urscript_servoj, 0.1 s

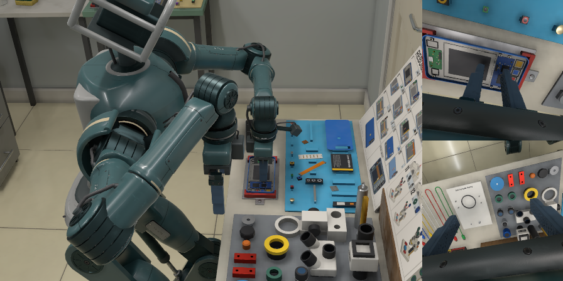R joints 150 75 -109 126 -53 112 -124, 270 -306 327, 0 0 -100, -1 100 0, 110. L joints 67 37 -83 124 -108 95 86, 329 102 42, -2 0 -100, 1 -100 0, 26. Torso joints 335. Base. Camera 397 -1193 1061, -13 81 -57, 99 11 -6
servoj([2.6164, 1.3136, -1.9007, 2.2057, -0.9297, 1.9556, -2.1729]) # right
rq_move(0) # right
servoj([1.1753, 0.6425, -1.4443, 2.1686, -1.8764, 1.6568, 1.4993]) # left
rq_move(194) # left
set_torso([0.335])
set_base([0.000, 0.000, 0.0000])

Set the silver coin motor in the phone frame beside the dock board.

servoj([1.1774, 0.7652, -1.4220, 2.1864, -1.8540, 1.6358, 1.3972]) # left
rq_move(217) # left
